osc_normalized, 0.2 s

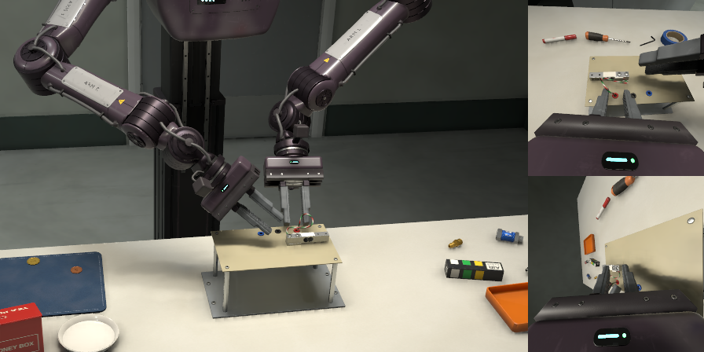R 635 -77 149, 48 67 -57, -7 -62 -78, 22. L 598 -9 121, 76 -21 -61, -28 -96 -2, 26. Camera 1874 -632 1006, -80 35 -49, 36 93 6

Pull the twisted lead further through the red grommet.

[0.000, 0.000, 0.000, 0.000, 0.000, 0.000, 0.60, -0.039, 0.007, 0.035, -0.011, 0.012, 0.009, 0.53]
